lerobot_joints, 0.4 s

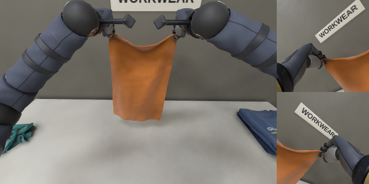R joints 106 37 -74 99 33 -74 64, 672 -144 1351, 71 -2 -70, 70 -2 71, 0, tips 18 38 124, 22 51 126, 7 47 124, -13 47 122, -28 49 109. L joints 90 25 -51 96 23 -81 48, 678 103 1352, 70 -2 -71, -71 2 -70, 0, tips 18 -40 125, 22 -53 126, 3 -45 124, -12 -47 121, -28 -49 110. Torso joints 708. Base. Head 0 33. Camera 139 0 1440, 84 0 -55, 0 -100 0
{"right_j1.pos": 105.8, "right_j2.pos": 36.9, "right_j3.pos": -73.8, "right_j4.pos": 99.0, "right_j5.pos": 33.5, "right_j6.pos": -74.2, "right_j7.pos": 63.8, "right_grip.pos": 0, "right_thumb_x.pos": 18.3, "right_thumb_y.pos": 37.8, "right_thumb_z.pos": 124.2, "right_index_x.pos": 21.8, "right_index_y.pos": 51.1, "right_index_z.pos": 125.9, "right_middle_x.pos": 7.4, "right_middle_y.pos": 46.8, "right_middle_z.pos": 124.4, "right_ring_x.pos": -12.7, "right_ring_y.pos": 46.7, "right_ring_z.pos": 122.0, "right_little_x.pos": -27.9, "right_little_y.pos": 49.0, "right_little_z.pos": 109.4, "left_j1.pos": 90.1, "left_j2.pos": 24.6, "left_j3.pos": -51.0, "left_j4.pos": 95.7, "left_j5.pos": 23.1, "left_j6.pos": -80.7, "left_j7.pos": 48.2, "left_grip.pos": 0, "left_thumb_x.pos": 17.6, "left_thumb_y.pos": -39.5, "left_thumb_z.pos": 125.1, "left_index_x.pos": 21.8, "left_index_y.pos": -52.6, "left_index_z.pos": 126.4, "left_middle_x.pos": 2.8, "left_middle_y.pos": -45.4, "left_middle_z.pos": 123.7, "left_ring_x.pos": -12.2, "left_ring_y.pos": -46.8, "left_ring_z.pos": 121.5, "left_little_x.pos": -28.1, "left_little_y.pos": -49.5, "left_little_z.pos": 109.6, "t1.pos": 708.2, "forward.pos": 0.0, "left.pos": 0.0, "turn_left.pos": 0.0, "pan.pos": 0.0, "tilt.pos": 33.1}

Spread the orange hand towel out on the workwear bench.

{"right_j1.pos": 105.3, "right_j2.pos": 36.5, "right_j3.pos": -73.9, "right_j4.pos": 97.6, "right_j5.pos": 33.0, "right_j6.pos": -73.0, "right_j7.pos": 63.4, "right_grip.pos": 0, "right_thumb_x.pos": 20.5, "right_thumb_y.pos": 75.2, "right_thumb_z.pos": 103.7, "right_index_x.pos": 18.1, "right_index_y.pos": 26.6, "right_index_z.pos": 113.7, "right_middle_x.pos": 4.7, "right_middle_y.pos": 38.3, "right_middle_z.pos": 118.6, "right_ring_x.pos": -12.7, "right_ring_y.pos": 47.2, "right_ring_z.pos": 121.9, "right_little_x.pos": -27.8, "right_little_y.pos": 49.8, "right_little_z.pos": 109.4, "left_j1.pos": 89.8, "left_j2.pos": 24.3, "left_j3.pos": -51.2, "left_j4.pos": 94.1, "left_j5.pos": 22.8, "left_j6.pos": -79.4, "left_j7.pos": 47.9, "left_grip.pos": 0, "left_thumb_x.pos": 21.0, "left_thumb_y.pos": -80.7, "left_thumb_z.pos": 102.1, "left_index_x.pos": 18.1, "left_index_y.pos": -26.1, "left_index_z.pos": 113.2, "left_middle_x.pos": 4.7, "left_middle_y.pos": -38.7, "left_middle_z.pos": 119.1, "left_ring_x.pos": -12.2, "left_ring_y.pos": -47.0, "left_ring_z.pos": 121.6, "left_little_x.pos": -28.0, "left_little_y.pos": -49.4, "left_little_z.pos": 109.6, "t1.pos": 708.2, "forward.pos": 0.0, "left.pos": 0.0, "turn_left.pos": 0.0, "pan.pos": 0.0, "tilt.pos": 33.1}
